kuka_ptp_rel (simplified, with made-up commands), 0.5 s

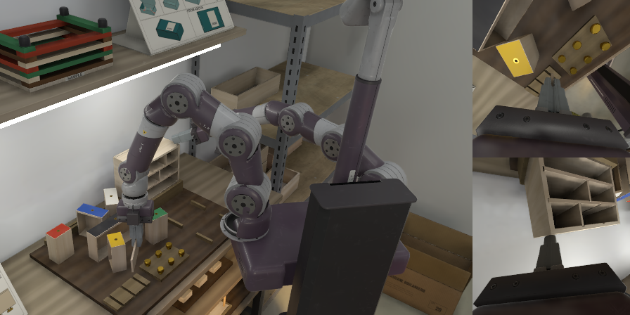R joints -33 67 8 45 -94 -37 74, 584 311 235, 24 87 -43, -96 27 0, 0. L joints 63 13 35 109 -15 27 118, 172 468 139, -13 0 -99, -21 -98 3, 4. Torso joints 761. Base. Camera -866 490 1042, 83 -23 -51, -22 -97 8

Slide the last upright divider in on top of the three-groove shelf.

R: PTP_REL {A1 -0.01, A2 0.04, A3 -0.03, A4 -0.03, A5 -0.04, A6 0.01, A7 0.05}
R: GRIP(0.4)
L: PTP_REL {A1 -8.67, A2 -4.11, A3 -0.67, A4 4.40, A5 -0.58, A6 -1.51, A7 -11.14}
L: GRIP(0.1)
